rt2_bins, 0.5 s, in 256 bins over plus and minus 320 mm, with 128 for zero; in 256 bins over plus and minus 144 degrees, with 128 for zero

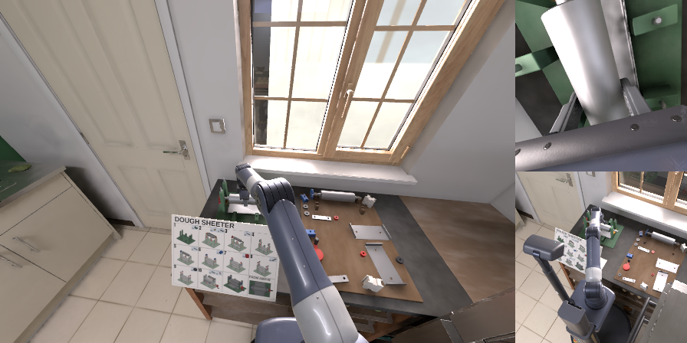R 675 293 88, 14 1 -99, -99 -4 -14, 56. Base. Camera 29 164 798, 78 8 -62, 10 -99 0

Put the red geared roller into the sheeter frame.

0 128 128 123 128 128 128 150 128 128 128
